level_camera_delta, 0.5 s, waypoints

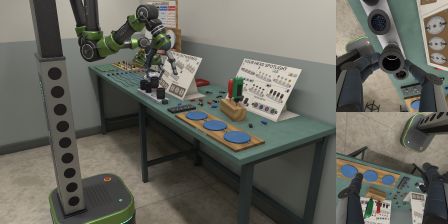R -34 252 1261, -3 99 14, -82 -10 56, 126, tips 0 -75 146, 12 74 147, -12 74 147. L -95 436 1875, -3 100 0, 100 3 3, 47, tips 0 32 145, 12 -32 147, -12 -32 146. Base. Camera 1380, -1 34 94, 100 2 0

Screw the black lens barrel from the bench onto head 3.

R500500500500501500500t500500500i500500500m500500500 L500515500500499501486t500485497i500513498m500511498 B500500500
